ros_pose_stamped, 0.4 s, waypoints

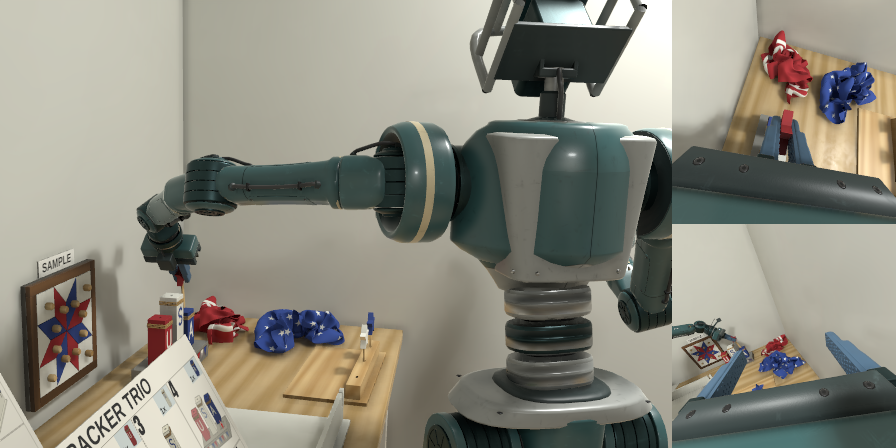R 573 -163 366, 61 79 -7, 78 -62 -10, 110. L 604 535 199, 60 -25 -76, -38 -93 1, 12. Base. Camera -960 571 582, 96 -23 -17, -23 -97 3
right_pose: {position: {x: 0.5734, y: -0.1628, z: 0.3659}, orientation: {x: -0.672, y: -0.288, z: -0.597, w: 0.329}}
right_gripper: {position: 0.1100}
left_pose: {position: {x: 0.6036, y: 0.5352, z: 0.1993}, orientation: {x: 0.922, y: -0.178, z: 0.338, w: 0.070}}
left_gripper: {position: 0.0118}
base: {forward: 0.0000, left: 0.0000, turn_left: 0.000}

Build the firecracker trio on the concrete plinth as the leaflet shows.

right_pose: {position: {x: 0.5733, y: -0.1628, z: 0.3660}, orientation: {x: -0.672, y: -0.288, z: -0.597, w: 0.329}}
left_pose: {position: {x: 0.6084, y: 0.5381, z: 0.1933}, orientation: {x: 0.921, y: -0.179, z: 0.338, w: 0.069}}
left_gripper: {position: 0.0067}
